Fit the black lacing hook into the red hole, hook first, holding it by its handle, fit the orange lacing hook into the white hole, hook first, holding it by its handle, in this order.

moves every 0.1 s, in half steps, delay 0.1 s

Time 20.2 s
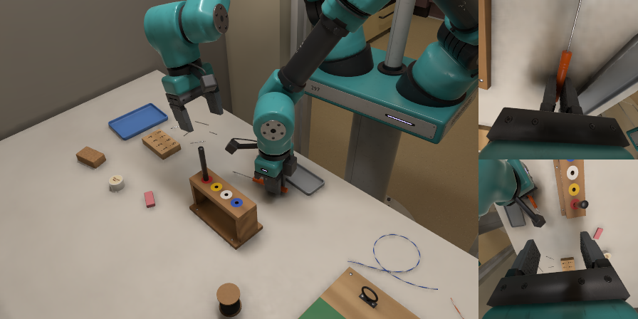C541 R471625420518597481426500432070 L510670413500600500551500586011

L500456500
L500458500
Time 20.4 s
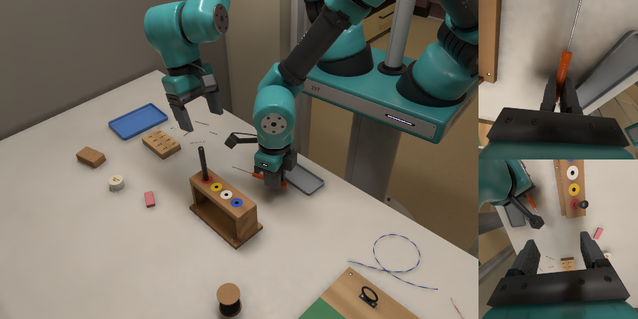C541 R471625420518597481426500432070 L510666413500600500551500586011

L500472500
L500490500
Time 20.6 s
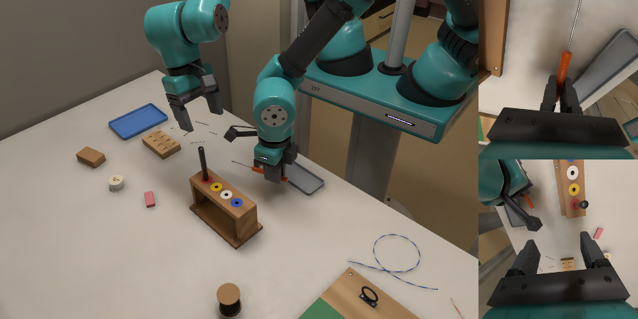C541 R471625420518597481426500432070 L510662413500600500551500586011

hold
hold
L499484499503490500500
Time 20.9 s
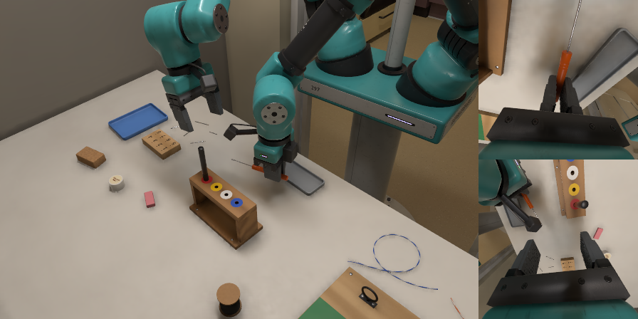C541 R471625420518597481426500432070 L510662413500600500551500586011

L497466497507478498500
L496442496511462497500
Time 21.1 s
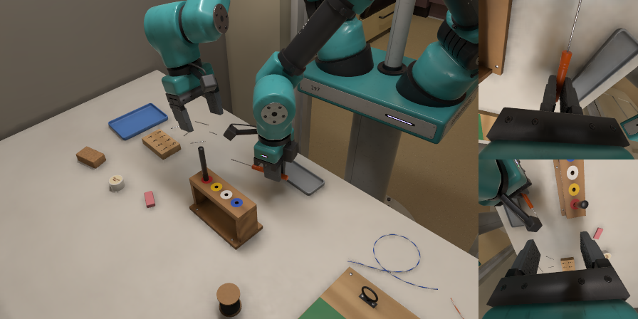C541 R471625420518597481426500432070 L509660413500600501546499589011

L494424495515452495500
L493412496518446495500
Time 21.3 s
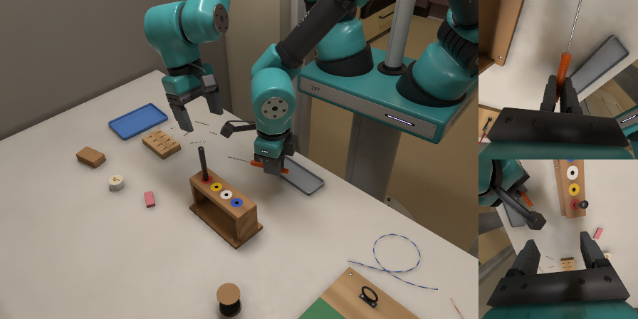C541 R471625420518597481426500432070 L509653412501600506531494595011

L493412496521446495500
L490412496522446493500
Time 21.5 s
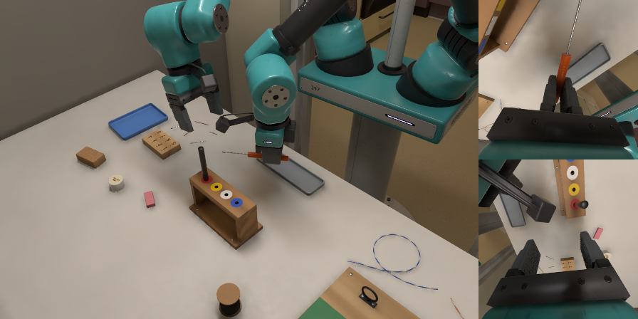C541 R471625420518597481426500432070 L508643412500599513511487599011

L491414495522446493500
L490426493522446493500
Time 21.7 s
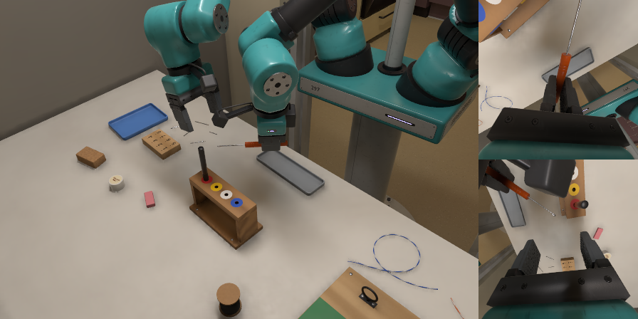C541 R471625420518597481426500432070 L507633411499598521491479597011

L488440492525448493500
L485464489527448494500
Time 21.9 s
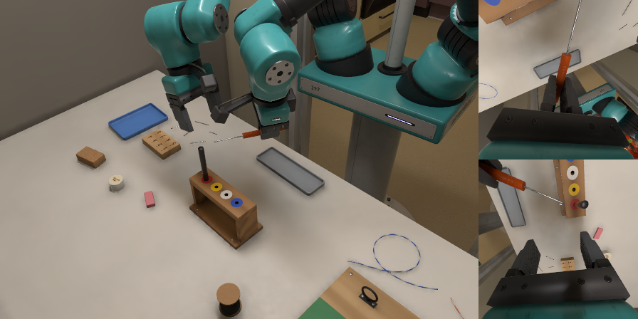C541 R471625420518597481426500432070 L506625410496596529470471591011

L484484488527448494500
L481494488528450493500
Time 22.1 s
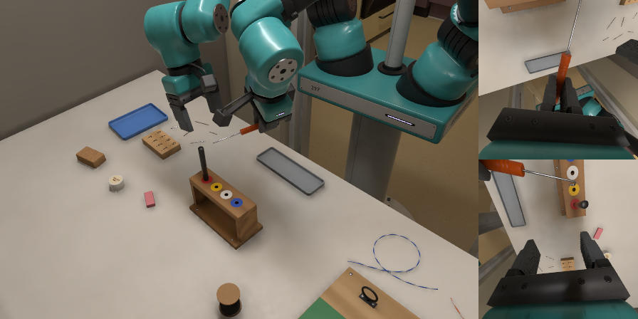C541 R471625420518597481426500432070 L504622409492592537453463580011

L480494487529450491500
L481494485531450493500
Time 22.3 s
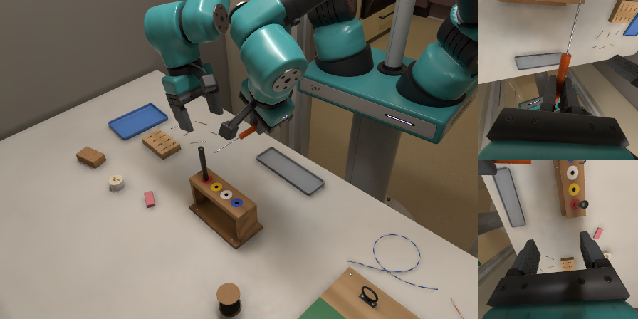C541 R471625420518597481426500432070 L502622408487588545437457565011

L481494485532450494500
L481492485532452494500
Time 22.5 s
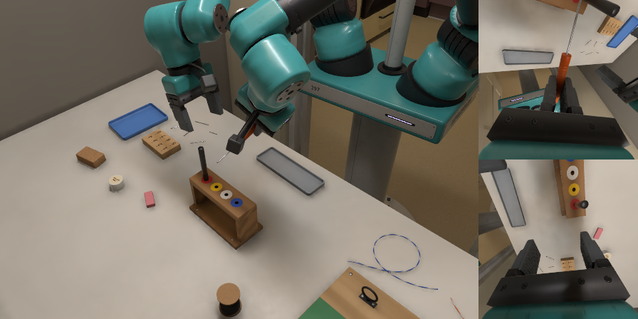C541 R471625420518597481426500432070 L500621406480583552425453547011

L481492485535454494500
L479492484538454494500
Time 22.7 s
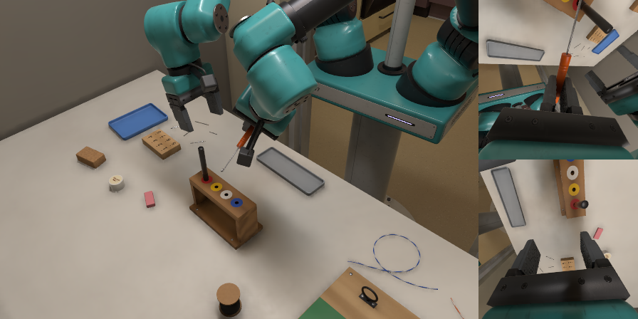C541 R471625420518597481426500432070 L498620405472577557417450526011

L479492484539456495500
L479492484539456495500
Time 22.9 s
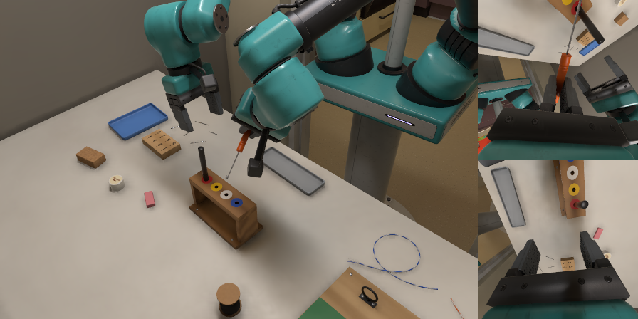C541 R471625420518597481426500432070 L495619403463569562414450504011

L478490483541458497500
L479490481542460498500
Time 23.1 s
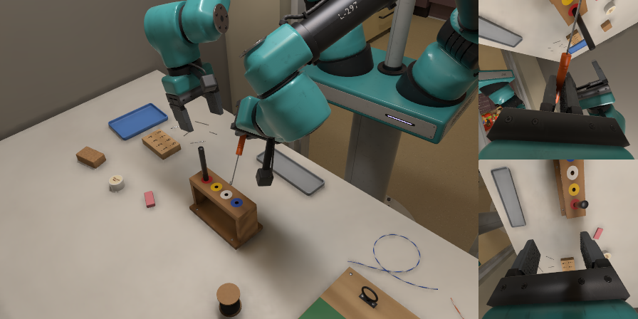C541 R471625420518597481426500432070 L493618401454560565414452482011

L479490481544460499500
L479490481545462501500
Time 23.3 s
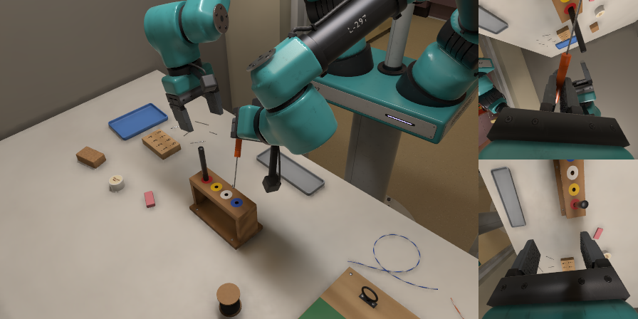C541 R471625420518597481426500432070 L491617399444549566418458462011

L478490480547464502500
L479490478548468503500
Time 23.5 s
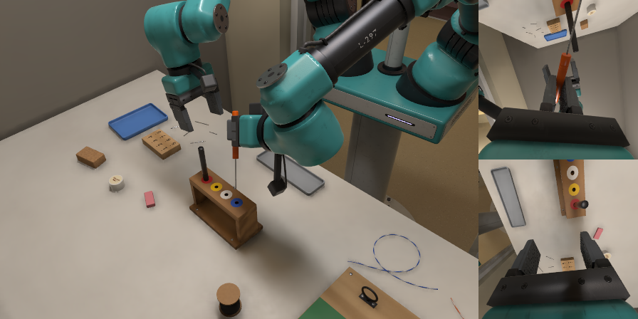C541 R471625420518597481426500432070 L488616397434538565425466444011

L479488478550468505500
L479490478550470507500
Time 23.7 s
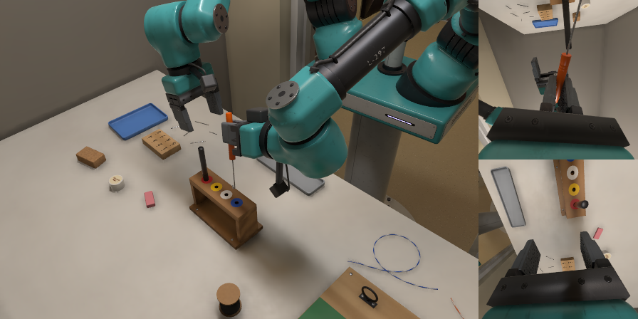C541 R471625420518597481426500432070 L486615395426525563433476430011

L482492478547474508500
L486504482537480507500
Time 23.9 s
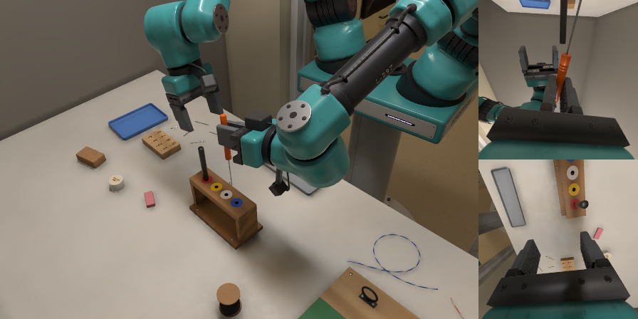C541 R471625420518597481426500432070 L484614392419512557442489420011

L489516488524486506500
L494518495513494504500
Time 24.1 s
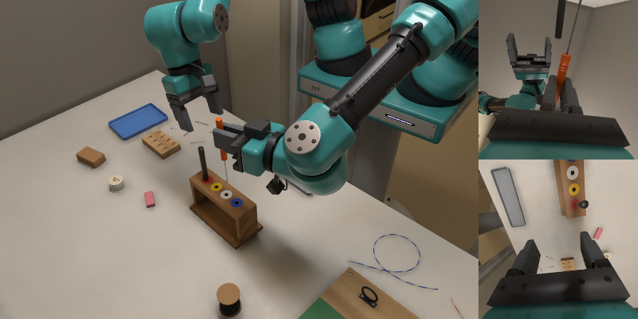C541 R471625420518597481426500432070 L482614391415503552447498415011

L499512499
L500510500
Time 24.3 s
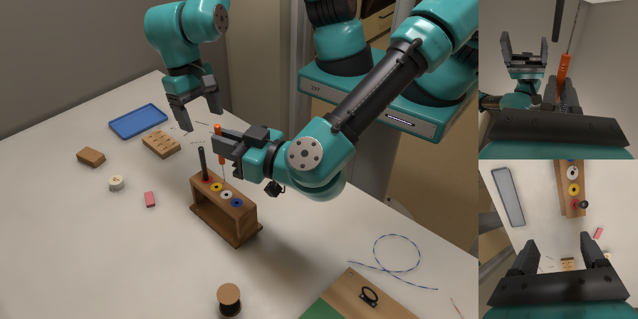C541 R471625420518597481426500432070 L482616390414500551449500414011

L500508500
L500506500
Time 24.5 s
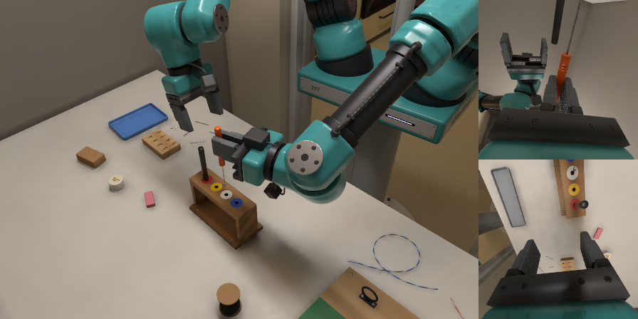C541 R471625420518597481426500432070 L482617390414500551449500414011

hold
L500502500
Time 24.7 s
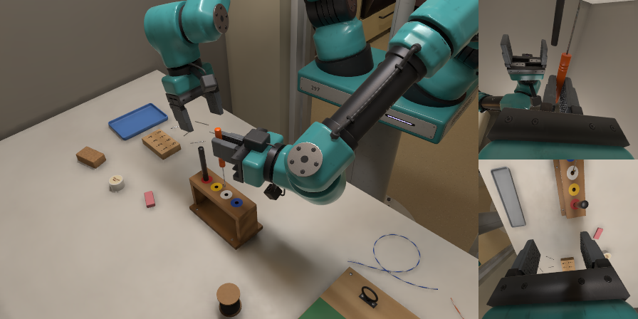C541 R471625420518597481426500432070 L482618390414500551449500414011

hold
hold
L501504499
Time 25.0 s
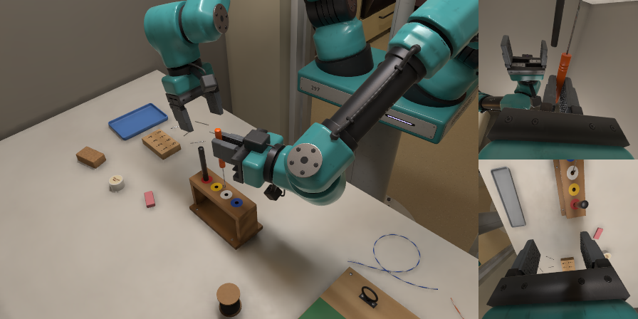C541 R471625420518597481426500432070 L482618390414500551449500414011

L503508497
L503510497
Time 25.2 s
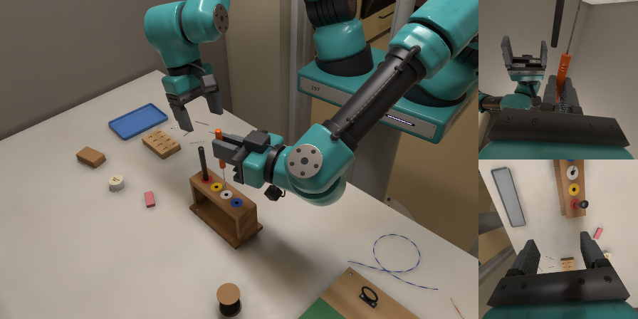C541 R471625420518597481426500432070 L482619390414500551449500414011

L501510499
L501510499
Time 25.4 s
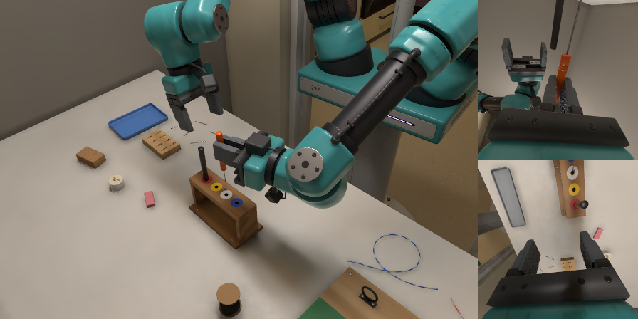C541 R471625420518597481426500432070 L482620390414500551449500414011

L501510499
L500510500
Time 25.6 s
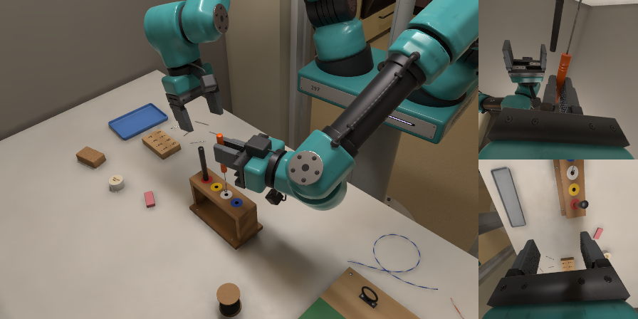C541 R471625420518597481426500432070 L482621390414500551449500414011

L500510500
L500510500
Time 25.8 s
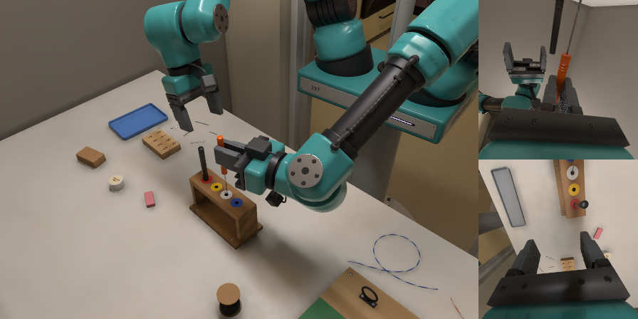C541 R471625420518597481426500432070 L482622390414500551449500414011

L500510500
L500510500
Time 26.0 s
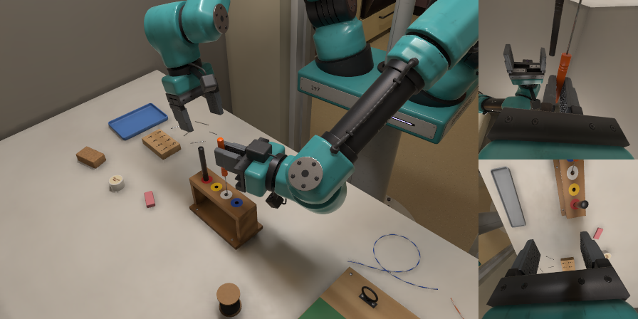C541 R471625420518597481426500432070 L482623390414500551449500414011

L500510500
L500512500
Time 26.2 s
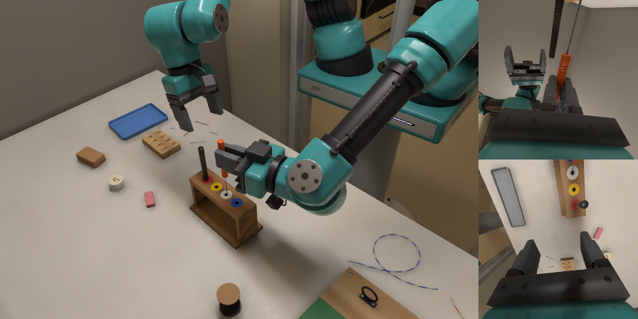C541 R471625420518597481426500432070 L483624390414500551449500414011

L500512500
L500510500
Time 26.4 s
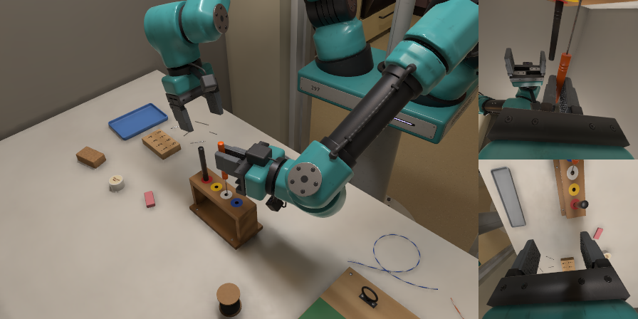C541 R471625420518597481426500432070 L483626390414500551449500414011

L500510500
L500512500
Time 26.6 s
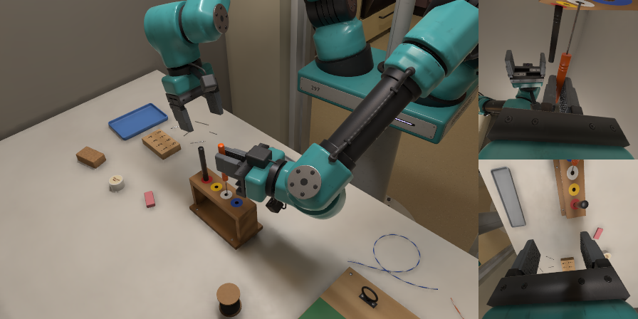C541 R471625420518597481426500432070 L482627390414500551449500414011

L500510500
L500510500
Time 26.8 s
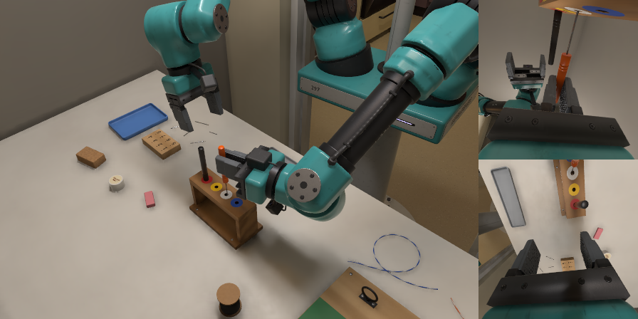C541 R471625420518597481426500432070 L482628390414500551449500414011

L500512500
L499512501
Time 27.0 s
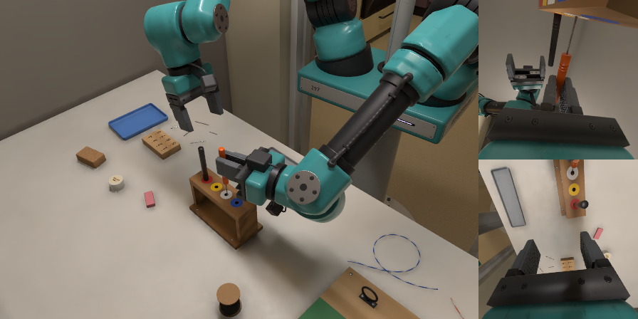C541 R471625420518597481426500432070 L482629390414500551449500414011

L499510501
L499510499
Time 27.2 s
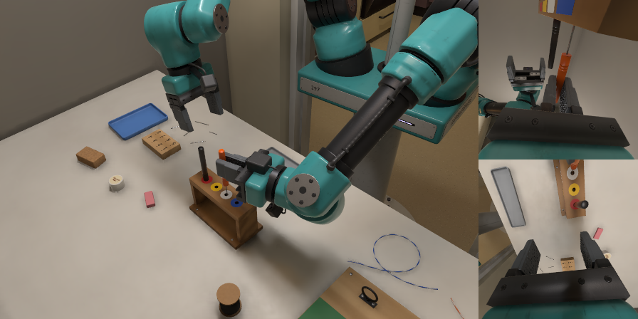C541 R471625420518597481426500432070 L482630390414500551449500414011

L499512499
L499512501
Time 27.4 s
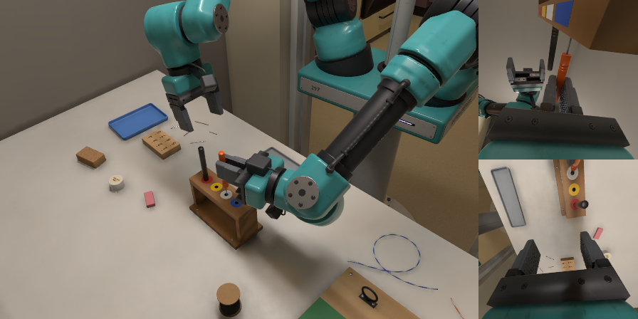C541 R471625420518597481426500432070 L482632390414500551449500414011

L499510501
L500510500
